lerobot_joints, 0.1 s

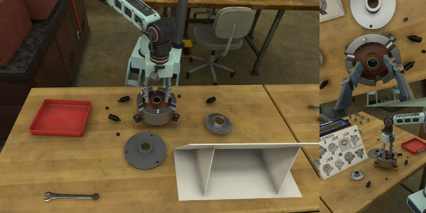R joints 45 47 89 102 -47 81 40, 471 100 984, 0 0 -100, 22 -98 0, 64. Torso joints 274. Base. Camera 1079 175 1583, -68 -7 -73, -16 99 6
{"j1.pos": 45.2, "j2.pos": 46.9, "j3.pos": 89.0, "j4.pos": 101.7, "j5.pos": -47.4, "j6.pos": 81.5, "j7.pos": 39.9, "grip.pos": 46, "t1.pos": 273.6, "forward.pos": 0.0, "left.pos": 0.0, "turn_left.pos": 0.0}

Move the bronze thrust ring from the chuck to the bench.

{"j1.pos": 45.2, "j2.pos": 46.9, "j3.pos": 89.0, "j4.pos": 101.7, "j5.pos": -47.4, "j6.pos": 81.5, "j7.pos": 39.9, "grip.pos": 17, "t1.pos": 273.6, "forward.pos": 0.0, "left.pos": 0.0, "turn_left.pos": 0.0}
